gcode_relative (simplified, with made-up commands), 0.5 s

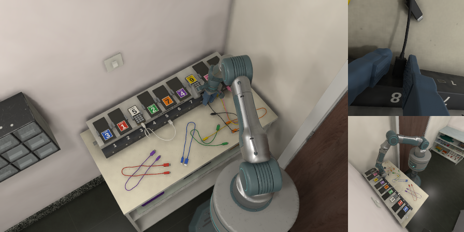R 594 -197 838, 2 19 -98, 1 98 19, 22. Base. Camera -120 429 2403, 42 -24 -88, -55 -84 -3

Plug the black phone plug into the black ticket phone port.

G91 G1 X-0.3 Y-4.7 Z29.7
